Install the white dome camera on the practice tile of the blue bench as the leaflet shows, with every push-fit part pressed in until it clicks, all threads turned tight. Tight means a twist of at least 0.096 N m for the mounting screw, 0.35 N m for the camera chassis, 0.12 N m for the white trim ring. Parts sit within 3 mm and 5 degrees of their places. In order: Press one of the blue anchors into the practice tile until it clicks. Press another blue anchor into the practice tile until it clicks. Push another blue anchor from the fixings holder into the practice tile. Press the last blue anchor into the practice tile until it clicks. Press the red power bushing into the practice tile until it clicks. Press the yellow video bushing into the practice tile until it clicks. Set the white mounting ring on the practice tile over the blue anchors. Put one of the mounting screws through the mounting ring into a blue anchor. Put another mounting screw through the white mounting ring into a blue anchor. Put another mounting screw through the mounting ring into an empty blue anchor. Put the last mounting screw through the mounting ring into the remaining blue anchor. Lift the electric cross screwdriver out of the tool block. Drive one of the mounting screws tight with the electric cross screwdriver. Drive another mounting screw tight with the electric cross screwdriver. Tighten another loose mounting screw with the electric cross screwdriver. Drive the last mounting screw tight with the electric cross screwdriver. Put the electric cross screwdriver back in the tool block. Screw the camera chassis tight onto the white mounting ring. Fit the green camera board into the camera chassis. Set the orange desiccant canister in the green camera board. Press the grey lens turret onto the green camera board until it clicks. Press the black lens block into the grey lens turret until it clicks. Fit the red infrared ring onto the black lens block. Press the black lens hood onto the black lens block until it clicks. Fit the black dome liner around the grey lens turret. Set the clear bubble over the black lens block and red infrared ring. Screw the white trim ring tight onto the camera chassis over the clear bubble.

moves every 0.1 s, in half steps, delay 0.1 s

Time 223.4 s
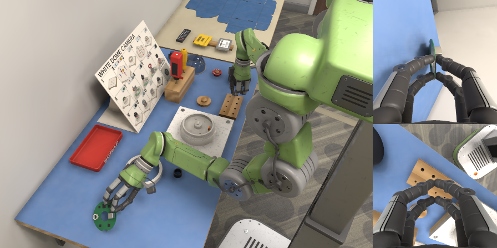C546 R558737526500600500526500403000t518493646i518506646m482506646r482493646e601684463 L442744393438553442461415464001t518508647i518491646m482492646r482508647e539691383

Lt500502499i500497499m500497499r500502499
Lt500509500i500491500m500491500r500509500
Lt500510500i500490500m500490501r500510500
Li500492501r500508501
hold
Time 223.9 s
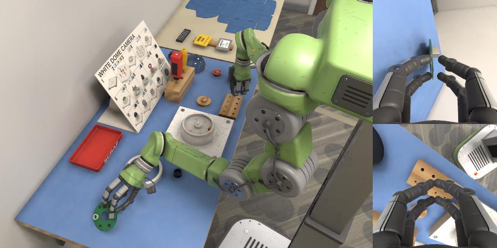C546 R558737526500600500526500403000t518493646i518506646m482506646r482493646e601684463 L442744393438553442461415464018t518517646i518483646m482484646r482516646e539691383

hold
Lr500501500
L501502498502500500500
L504506499503500497500
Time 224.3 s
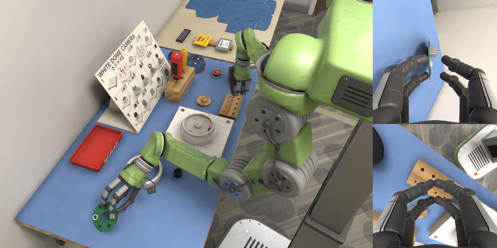C546 R558737526500600500526500403000t518493646i518506646m482506646r482493646e601684463 L442744393438553442461415464022t518519646i518480647m482481646r482518647e539691383

L504512499503500495500
L504516501505500495500
L502516501505500495500
L502516501507500494500
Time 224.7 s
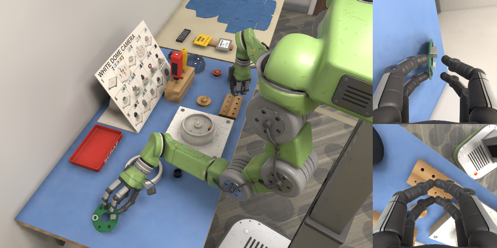C546 R558737526500600500526500403000t518493646i518506646m482506646r482493646e601684463 L443747394440557443459418461022t518519646i518480647m482481646r482519646e539691384

L504514501507500494500
L504512499
L504510499503500497500
L502506500
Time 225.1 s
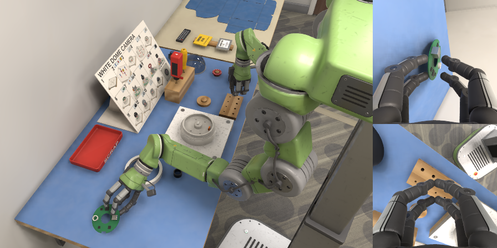C546 R558737526500600500526500403000t518493646i518506646m482506646r482493646e601684463 L443750394442561445456420458022t518519646i518480647m482481646r482519646e538691383

L502502501501500498500
L507500504
L510500508
L512500509
